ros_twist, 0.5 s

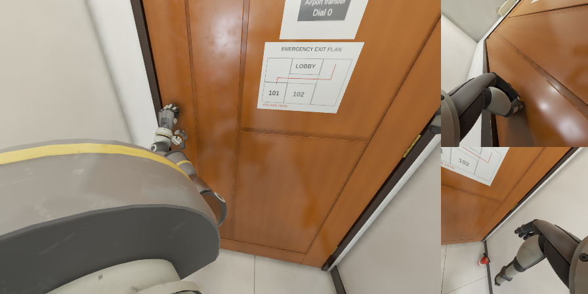R 474 75 1311, 0 0 -100, 100 0 0, 81, tips 13 -10 103, 18 89 104, 3 90 105, -11 90 102, -24 88 86. L 378 746 1130, 71 71 0, 0 0 -100, 2, tips 13 -33 104, 17 -47 105, 2 -47 105, -10 -47 102, -23 -42 92. Camera 144 74 1386, 47 69 -54, 83 -56 0

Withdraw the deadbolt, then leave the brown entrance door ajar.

right_twist: {linear: {x: 0.000, y: 0.000, z: 0.000}, angular: {x: 0.00, y: 0.00, z: 0.00}}
right_gripper: {position: 0.081}
right_thumb: {thumb_x: 0.000, thumb_y: 0.000, thumb_z: 0.000}
right_index: {index_x: 0.000, index_y: 0.000, index_z: 0.000}
right_middle: {middle_x: 0.000, middle_y: 0.000, middle_z: 0.000}
right_ring: {ring_x: 0.000, ring_y: 0.000, ring_z: 0.000}
right_little: {little_x: 0.000, little_y: 0.000, little_z: 0.000}
left_twist: {linear: {x: -0.002, y: 0.002, z: 0.009}, angular: {x: -0.65, y: -0.66, z: 0.00}}
left_gripper: {position: 0.000}
left_thumb: {thumb_x: 0.000, thumb_y: 0.000, thumb_z: 0.000}
left_index: {index_x: 0.000, index_y: 0.000, index_z: 0.000}
left_middle: {middle_x: 0.000, middle_y: 0.000, middle_z: 0.000}
left_ring: {ring_x: 0.000, ring_y: 0.000, ring_z: 0.000}
left_little: {little_x: 0.000, little_y: 0.000, little_z: 0.000}
